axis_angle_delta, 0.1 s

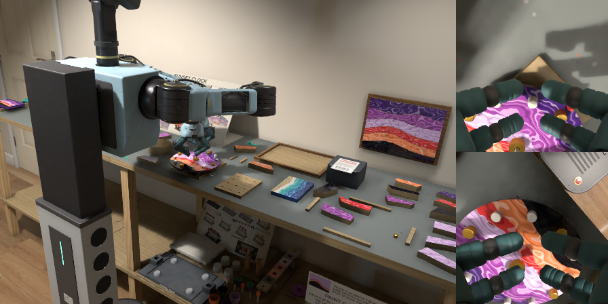R 360 -58 82, 0 0 -100, -72 70 0, 14, tips 19 -15 109, 19 15 109, -19 15 109, -19 -15 109. L 502 25 62, 0 0 -100, 72 -70 0, 14, tips 19 15 109, 19 -15 109, -19 -15 109, -19 15 109. Base. Camera -680 -916 649, 77 52 -38, 57 -82 4

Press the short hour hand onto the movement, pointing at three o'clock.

right position: 0.0 0.0 0.0; thumb: 0.0 0.0 0.0; index: 0.0 0.0 0.0; middle: 0.0 0.0 0.0; ring: 0.0 0.0 0.0
left position: 0.0 0.0 0.0; thumb: 0.0 0.0 0.0; index: 0.0 0.0 0.0; middle: 0.0 -0.1 0.0; ring: 0.0 0.1 0.0
base: -0.1 -0.2 1.4
